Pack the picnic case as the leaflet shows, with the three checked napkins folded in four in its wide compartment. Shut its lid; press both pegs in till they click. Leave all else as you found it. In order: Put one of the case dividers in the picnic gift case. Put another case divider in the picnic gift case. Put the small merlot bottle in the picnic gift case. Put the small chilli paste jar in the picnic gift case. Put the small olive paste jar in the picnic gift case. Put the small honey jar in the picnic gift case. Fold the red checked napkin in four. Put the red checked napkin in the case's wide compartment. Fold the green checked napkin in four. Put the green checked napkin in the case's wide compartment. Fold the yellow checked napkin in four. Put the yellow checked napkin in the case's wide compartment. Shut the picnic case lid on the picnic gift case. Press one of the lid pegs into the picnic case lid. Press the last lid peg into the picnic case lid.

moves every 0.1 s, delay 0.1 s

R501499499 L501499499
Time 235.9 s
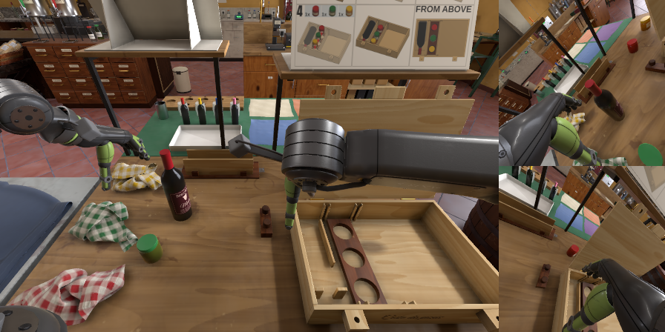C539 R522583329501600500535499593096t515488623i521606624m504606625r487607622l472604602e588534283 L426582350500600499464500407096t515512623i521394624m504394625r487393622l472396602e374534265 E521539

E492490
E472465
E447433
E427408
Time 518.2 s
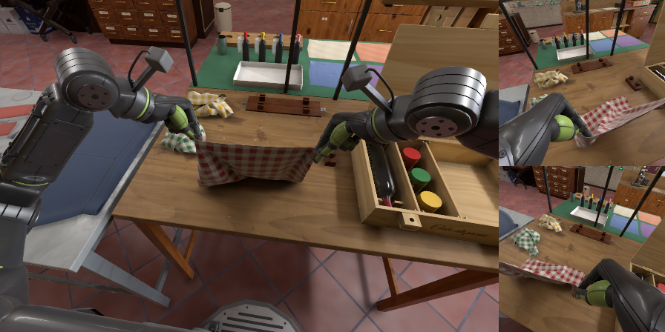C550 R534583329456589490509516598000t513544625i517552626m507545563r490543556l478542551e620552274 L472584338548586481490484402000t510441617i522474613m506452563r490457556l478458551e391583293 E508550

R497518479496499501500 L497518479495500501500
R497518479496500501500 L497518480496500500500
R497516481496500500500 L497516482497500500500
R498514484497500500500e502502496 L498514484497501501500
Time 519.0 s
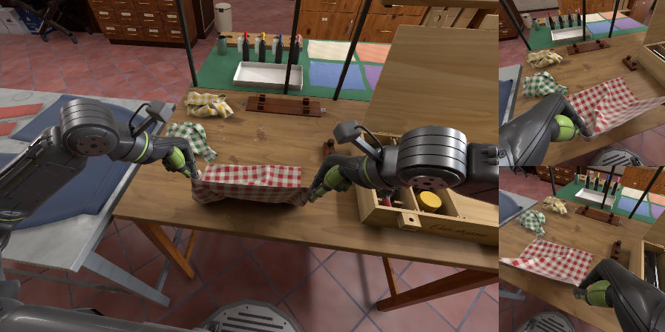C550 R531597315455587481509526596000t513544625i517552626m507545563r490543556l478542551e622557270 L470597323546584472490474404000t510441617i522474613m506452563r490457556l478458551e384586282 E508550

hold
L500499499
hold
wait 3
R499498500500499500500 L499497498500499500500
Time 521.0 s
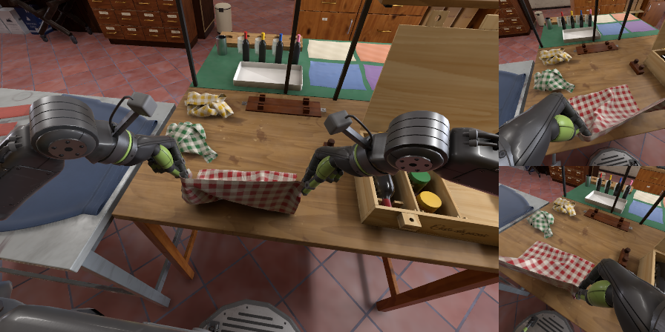C550 R528596319456587476499525597000t513544625i517552626m507545563r490543556l478542551e620557274 L466592320549584477499473404000t510441617i522474613m506452563r490457556l478458551e380581279 E508550

R500500506 L500501506
R501501509499500500500 L500503510499499500500
R501502512499500500500 L501505514
R500503514499500500500 L501506515499500500500
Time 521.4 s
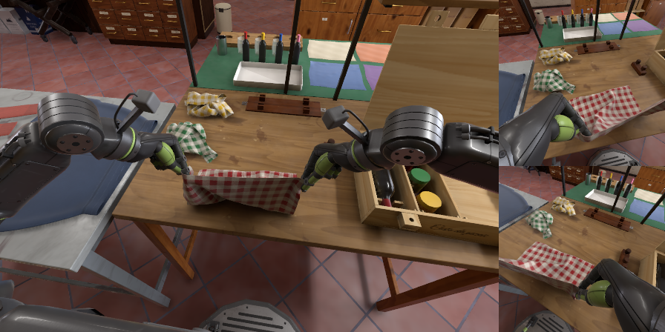C550 R528597322457587475498527596000t513544625i517552626m507545563r490543556l478542551e619557275 L466594324549584476500472404000t510441617i522474613m506452563r490457556l478458551e381582280 E508550

R500504514498500500500 L500507514498500500500
R501504514 L500507514
R501505515499500500500 L500507514499500500500
R500507514499500500500 L500508514499500500500
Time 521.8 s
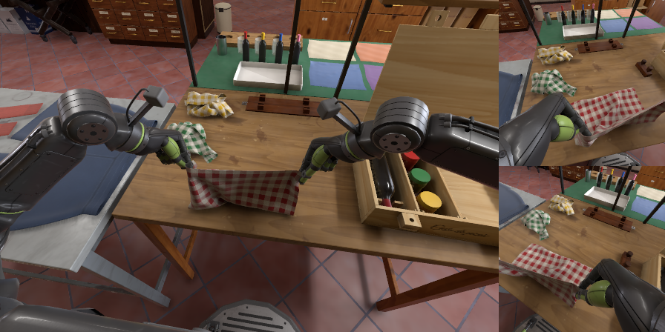C550 R528599329457586473498529596000t513544625i517552626m507545563r490543556l478542551e617558278 L466597331549583474500470405000t510441617i522474613m506452563r490457556l478458551e384585282 E508550

R500508513498500500500 L501509513499500501500i501506496
R501508513 L501510512499500501500
R501509513499500500500 L500510512499500500500
R501510511499500500500 L501511512499500500500i502508493
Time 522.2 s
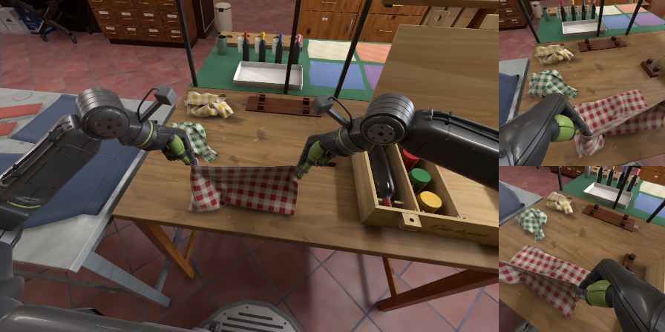C550 R528602335457585471498532595000t513544625i517552626m507545563r490543556l478542551e614560281 L466602337549583472500468405000t510441617i521473614m506452563r490457556l478458551e387587284 E508550

R501511510 L501511512499500500500
R501510509499500500500 L501511511499499500500i502507494
R501508507 L501511510499499500500t509484491i501505496
R501506505499500500500 L500508507499500500500i501504497
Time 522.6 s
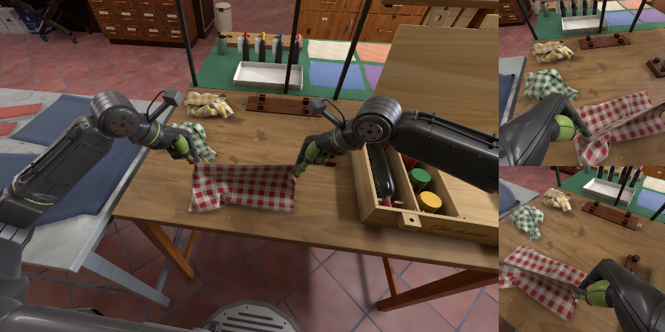C550 R528607340457585469498534594000t513544625i517552626m506545563r490543556l478542551e611562283 L467607342549582471500466406000t509441617i522475612m506452563r490457556l478458551e389589286 E508550

R501504503e498497503 L500504504
R500502501e499497502
hold
L500499499
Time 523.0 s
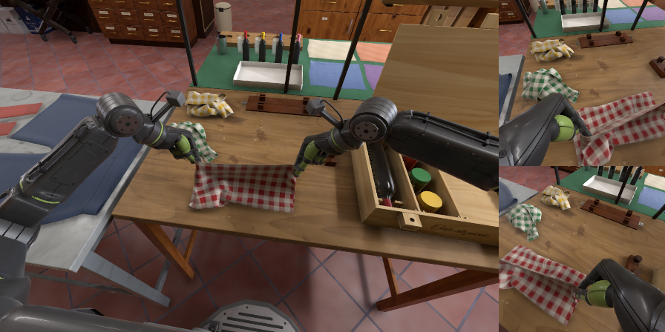C550 R528609341457584468498534594000t513544625i517552626m507545563r490543556l478542551e611562284 L467609344549582470500465406000t510441617i522475612m506452563r490457556l478458551e391590286 E508550

hold
R500498499 L501498499
R500493499501501500500 L501493500500499501500
R501488499501502499500 L502486501500497502500
R502482499501503499500 L504477504501496503500
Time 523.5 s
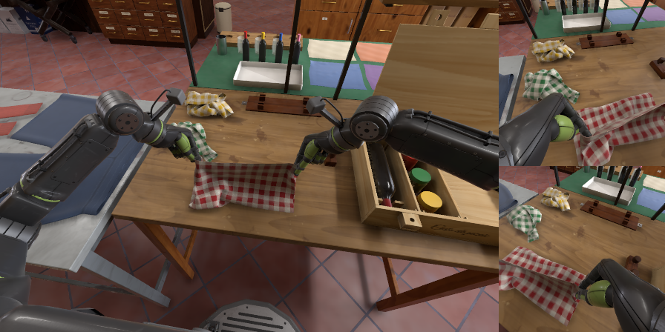C550 R528607341456585469499533594000t513544625i517552626m507545563r490543556l478542551e611562284 L467607344549582471501465406000t510441617i522475612m506452563r490457556l478458551e391590287 E508550

R502478500502503499500 L505470506501495504500
R503475501503503500500 L506468508501494505500
R504473501503503500500 L507468508502493505500
R504472501503504499500 L507468509502493505500
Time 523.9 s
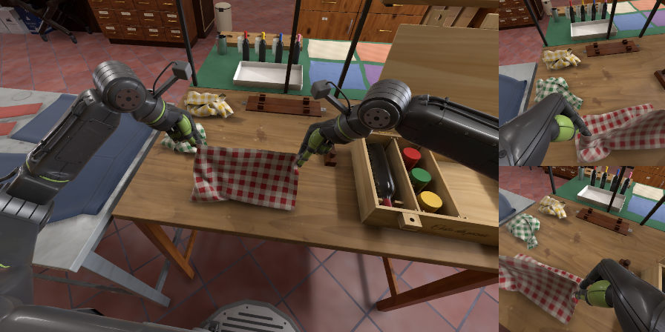C550 R529598342456586474503530595000t513544625i517552626m507545563r490543556l478542551e612558284 L469595348545586476511467406000t510441617i522475612m506452563r490457556l478458551e395586295 E508550

R504471501502504499500 L508468510501493505500e512473524
R504472501502503499500 L508470511501493505500e508465522
R505472502503504499500 L508471513502493506500e509463520
R505472502504505499500 L509472513502491507500e512463519
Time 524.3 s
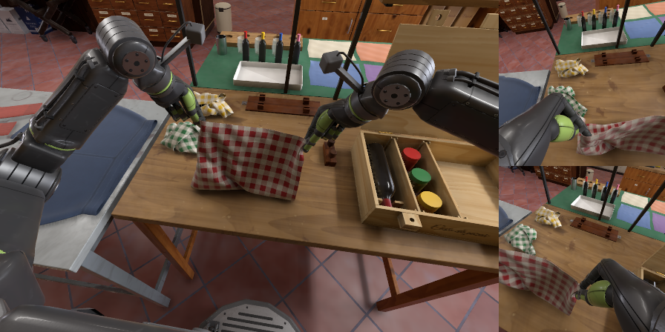C550 R531586343456587480509527596000t513544625i517552626m507545563r490543556l478542551e612552284 L472582353541590482524471407000t510441617i522475612m506452563r490457556l478458551e401574305 E508550

R506472502505506499500 L510473513503489508500e517462519
R507473502506507498500 L511475514503488508500e519460517
R507472502507509498500 L512475515503487509500e521459515
R507472503507509498500e500491499 L512475517503487509500e525458513
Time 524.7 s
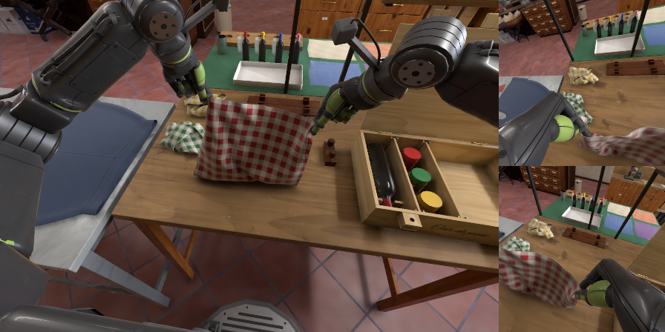C550 R534574344456590492519519596000t513543625i517552626m507545563r490543556l478542551e613547283 L476571360532595492542478412000t510441617i522475612m506452563r490457556l478458551e407557313 E508550

R508473504507509498500e500486498 L513477518503488509500e527460510
R509474504507509498500e500484497 L513478519503488509500e531461508
R509474504507509498500e500485498 L514478520503488509500e533460504
R508478503506508498500 L514480520503488509500e537462502
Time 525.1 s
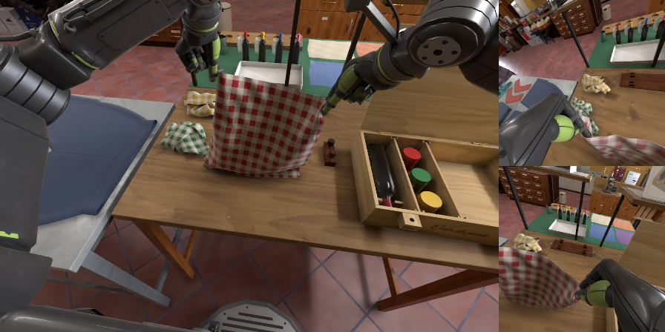C550 R537563347459591507533508594000t513543625i517552626m507545563r490543556l478542551e613540282 L481562369519598500560489421000t510441617i522475612m506452563r490457556l478458551e419539318 E508550

R507481503505507499500 L514482520503489508500e540467500
R505486502504505499500 L511486516502491506500e534477499
R504490501502503499500 L506491510501494504500e524487499
R501494500501502499500 L502495504
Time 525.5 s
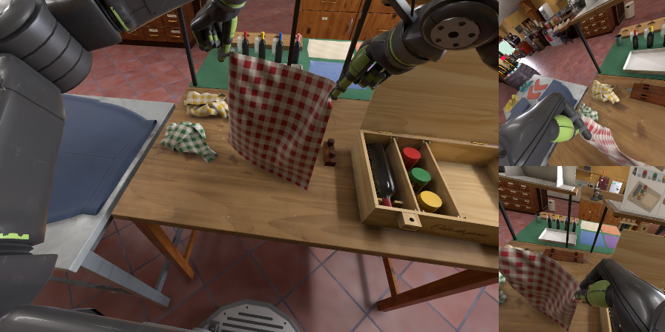C550 R540556349461591517541501591000t513543625i517552626m507545563r490543556l478542551e612537281 L485555378507600505572498431000t510441617i522475612m506452563r490457556l478458551e434525319 E508550

hold
L498500499501500500500
hold
hold
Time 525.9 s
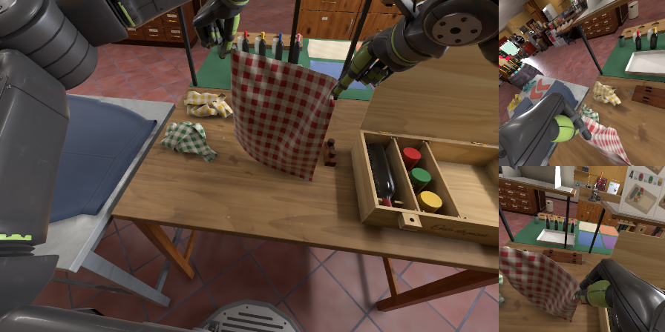C550 R541555349462591518543500590000t513543625i517552626m507545563r490543556l478542551e612536281 L486555379506600506573500432000t510441617i522475612m506452563r490457556l478458551e437524318 E508550

hold
hold
hold
hold
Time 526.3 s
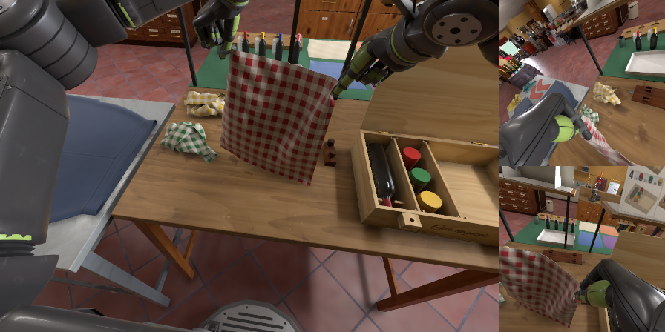C550 R541555349462591518543500590000t513543625i517552626m507545563r490543556l478542551e612536281 L486555379506600506573500432000t510441617i522475612m506452563r490457556l478458551e437524318 E508550

hold
hold
hold
hold
